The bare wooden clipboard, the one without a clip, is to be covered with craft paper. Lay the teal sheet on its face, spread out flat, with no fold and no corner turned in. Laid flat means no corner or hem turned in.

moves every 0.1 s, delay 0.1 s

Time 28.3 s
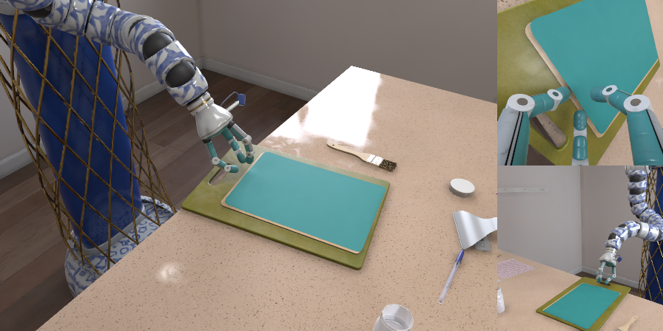C538 R496650454555579472497469405030t500477646i520512646m480512647e426605533

R501458500505501511500e535473487
R502460500505500509500e536468490
R501465500504500507500e534465495
R501475500503500505500e525474496
hold
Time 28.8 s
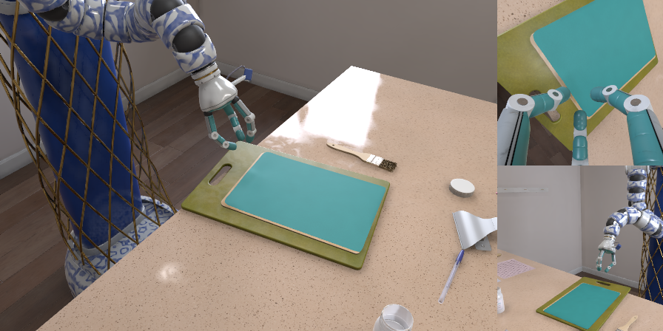C538 R495635454543587478500475403030t500477646i520512646m480512647e439594529

hold
hold
hold
hold
hold
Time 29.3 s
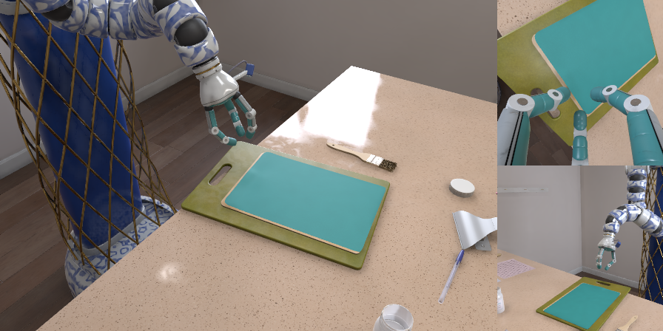C538 R495633454542588479501476403030t500477646i520512646m480512647e442590528

hold
hold
hold
hold
hold
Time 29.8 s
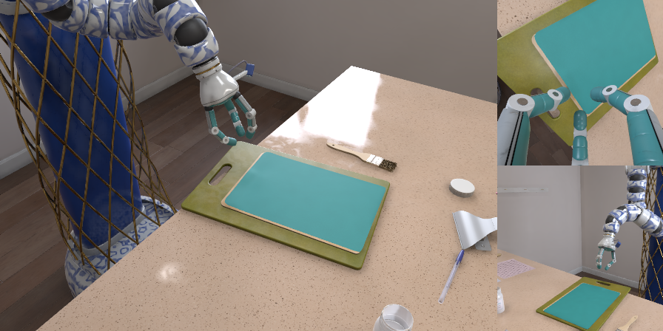C538 R495633454542588479500476403030t500477646i520512646m480512647e442590528

done
